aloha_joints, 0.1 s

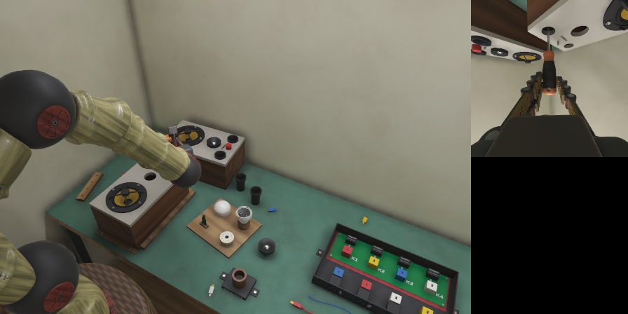R joints 0 -27 82 91 104 52 36, 547 212 253, 51 76 -41, -84 55 -1, 32. Torso joints 278. Base. Camera -30 -477 954, 61 45 -65, 59 -81 0
[0.000, -0.472, 1.424, 1.587, 1.814, 0.903, 0.633, 0.24, 0.278, 0.000, 0.000, 0.000]

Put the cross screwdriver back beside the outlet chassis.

[-0.002, -0.517, 1.324, 1.647, 1.740, 0.889, 0.739, 0.00, 0.278, 0.000, 0.000, 0.000]
